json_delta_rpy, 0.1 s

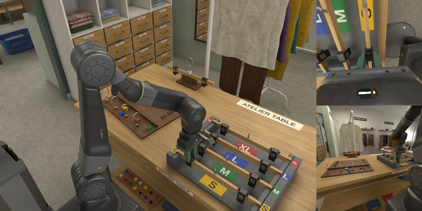R 384 -206 89, 0 0 -100, -100 6 0, 21. Base. Camera -177 -564 834, 59 54 -59, 65 -76 -5

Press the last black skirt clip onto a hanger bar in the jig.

{"arm": {"position": {"x": 0.2, "y": -0.4, "z": -4.5}, "grip": 0.00}}
